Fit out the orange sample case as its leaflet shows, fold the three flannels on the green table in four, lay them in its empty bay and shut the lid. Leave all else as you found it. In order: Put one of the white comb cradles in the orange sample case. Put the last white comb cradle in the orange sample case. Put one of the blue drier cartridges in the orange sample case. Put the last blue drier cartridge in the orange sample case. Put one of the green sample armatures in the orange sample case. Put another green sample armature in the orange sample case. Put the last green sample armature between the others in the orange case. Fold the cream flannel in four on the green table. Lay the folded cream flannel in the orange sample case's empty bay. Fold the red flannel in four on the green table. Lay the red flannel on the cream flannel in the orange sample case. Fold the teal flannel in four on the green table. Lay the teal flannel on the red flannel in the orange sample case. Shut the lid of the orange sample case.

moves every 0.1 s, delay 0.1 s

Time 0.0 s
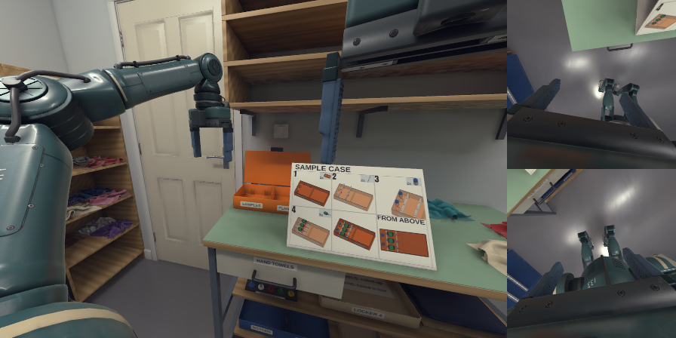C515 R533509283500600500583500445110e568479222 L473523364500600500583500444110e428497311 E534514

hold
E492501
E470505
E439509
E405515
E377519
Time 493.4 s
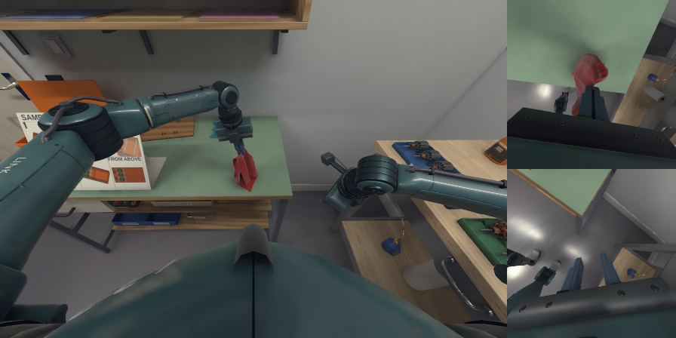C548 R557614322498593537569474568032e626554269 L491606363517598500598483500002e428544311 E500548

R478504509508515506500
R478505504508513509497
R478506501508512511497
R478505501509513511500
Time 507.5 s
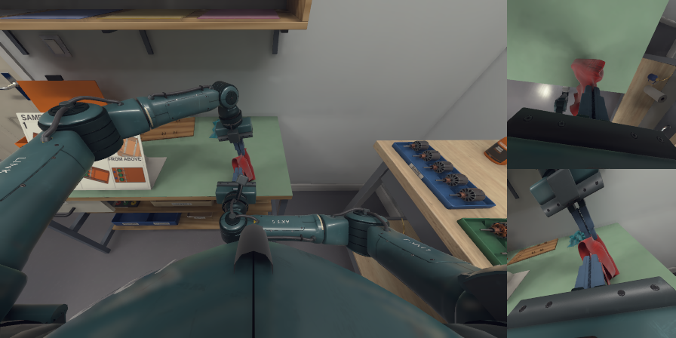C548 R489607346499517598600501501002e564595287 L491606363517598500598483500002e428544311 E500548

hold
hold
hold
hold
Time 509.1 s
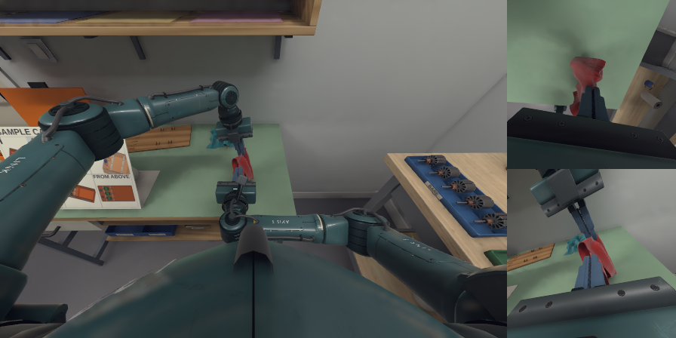C548 R489607345499517598600501501002e564595287 L491606363517598500598483500002e428544310 E500548

hold
hold
hold
hold
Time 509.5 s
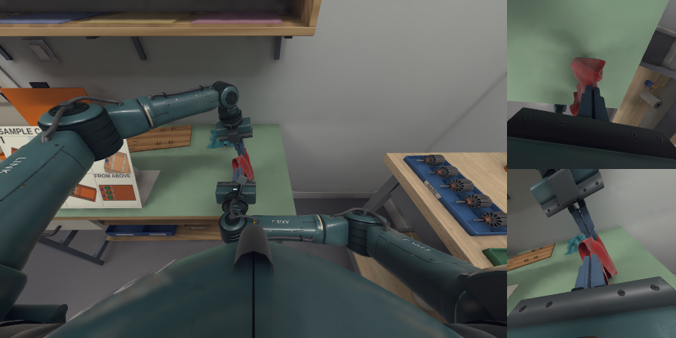C548 R489607346499517598600501501002e564595287 L490606363517598500598483500002e428544311 E500548

hold
hold
hold
hold
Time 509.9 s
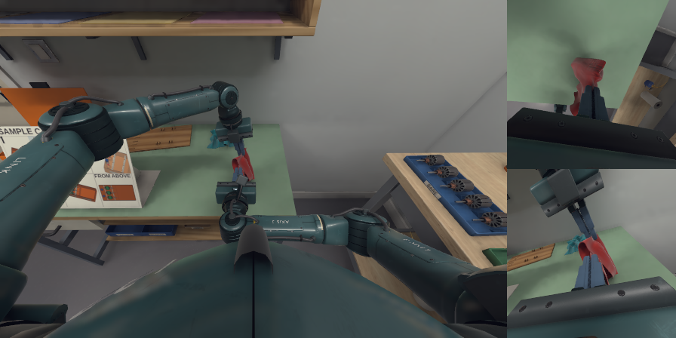C548 R489607346499517598600501501002e564595287 L490606363517598500598483500002e428544311 E500548

hold
hold
hold
hold
R508497500499500500500 L508500499499500500500
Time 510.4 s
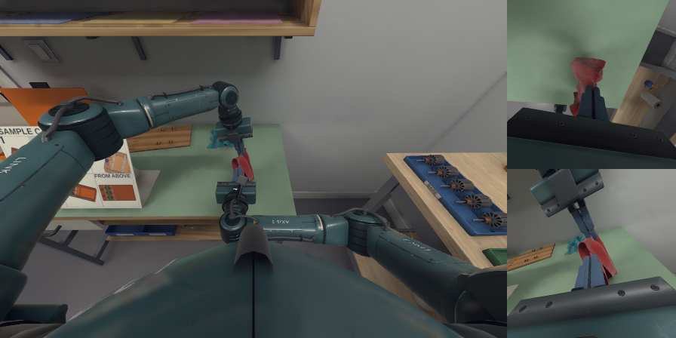C548 R489607346499517598600501501002e564595287 L490606363517598500598483500002e428544311 E500548

R516493500498500500500 L516499498497500501500
R522491500497500500500 L522499497497500502500
R522491500497501499500 L521499498497500502500
R520492499497501499500 L520500498497500501500
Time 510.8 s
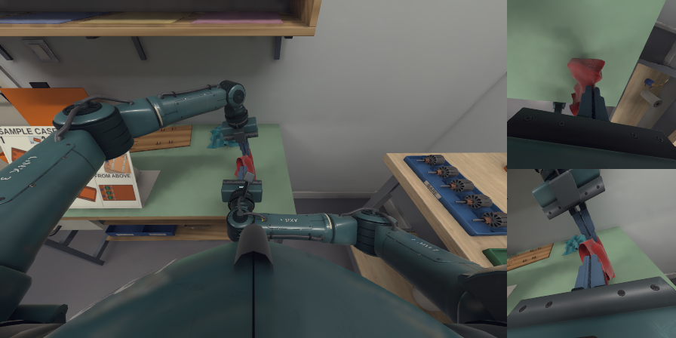C548 R494605345499520598600501501002e569595287 L496606363516599497599484501002e434544312 E500548

R519492499497500500500e519493501 L520500497497500501500
R520492500497500500500e520492502 L520500497497501501500
R519493500497500499500 L518500498497501501500
R509501500497500498500 L509505499497500500500
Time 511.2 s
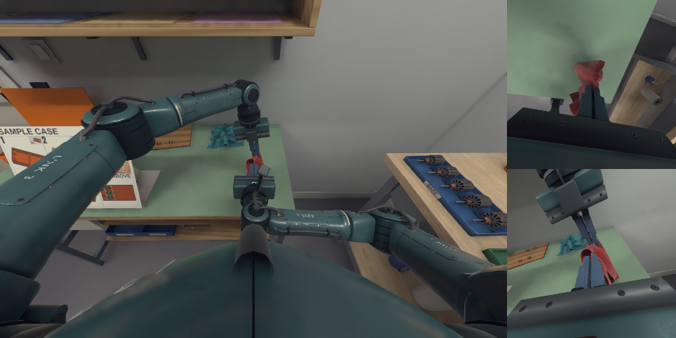C548 R502602345500524597600500500002e577592287 L504605362514599493599486501002e444545313 E500548

R499509500497500497500 L500510499498499499500
R492514500496499497500 L494514500498499499500
R490514500496499497500 L493514500498500499500
R489512500497499496500 L491512500498500499500
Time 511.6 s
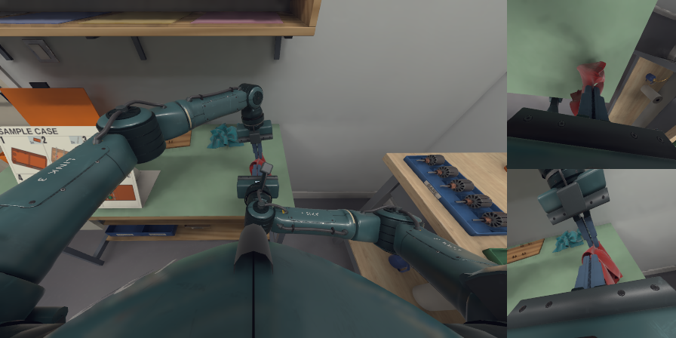C548 R504604345500529596600497501002e578592287 L506609361515598490599485502002e447547312 E500548

R486510500498498496500 L488509501
R485509500499498496500 L486507501499500499500
R485508500499499496500e485500504 L487508500
R485509500499499496500e485499504 L487508500
